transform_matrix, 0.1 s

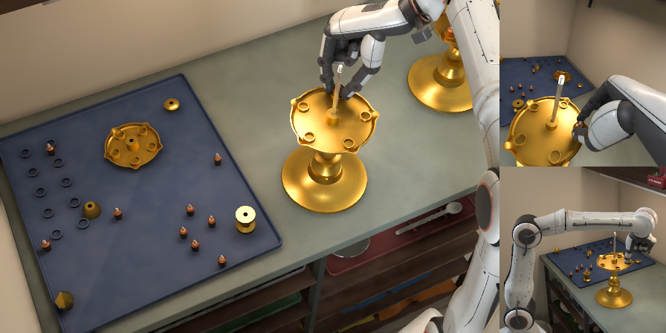R 544 -135 218, -7 28 -96, 91 41 5, 3, tips 21 48 177, 23 82 179, 9 64 89, -15 61 79, -31 60 72. Base. Camera -40 506 1182, 46 -34 -82, -60 -80 -1
matrix: -0.405 0.911 -0.074 0.544 0.867 0.409 0.284 -0.135 0.289 0.051 -0.956 0.218; gripper: 0.003; thumb: 0.021 0.048 0.177; index: 0.023 0.082 0.179; middle: 0.009 0.064 0.089; ring: -0.015 0.061 0.079; little: -0.031 0.060 0.072
base: 0.000 0.000 0.000

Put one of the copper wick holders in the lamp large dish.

matrix: -0.405 0.911 -0.074 0.544 0.868 0.408 0.284 -0.135 0.289 0.051 -0.956 0.218; gripper: 0.006; thumb: 0.021 0.046 0.177; index: 0.022 0.084 0.179; middle: 0.009 0.063 0.089; ring: -0.015 0.062 0.079; little: -0.030 0.059 0.072
